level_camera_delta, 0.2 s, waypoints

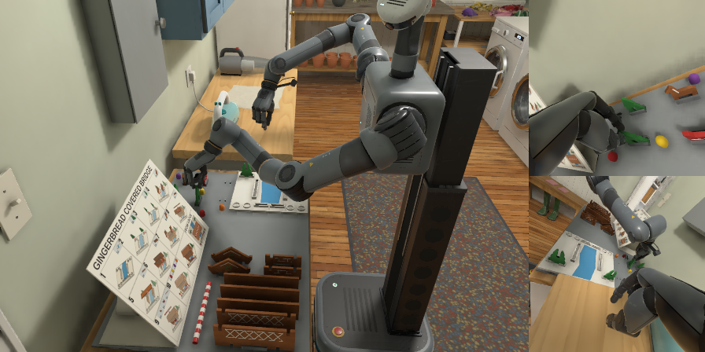R -2 700 1390, 0 100 0, -50 0 -86, 9, tips 17 28 123, 25 64 125, 6 44 75, -13 40 67. L -241 777 1084, -2 99 -13, 91 7 40, 0, tips 16 -37 124, 24 -55 125, 6 -44 74, -13 -40 66. Base. Camera 1638, 0 56 83, 100 1 0

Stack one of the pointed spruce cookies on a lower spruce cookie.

R500500500500500500501t500500500i500499500m500500499r500500500 L500500500500500500501t502488496i499510496m500500498r500500498 B500500500
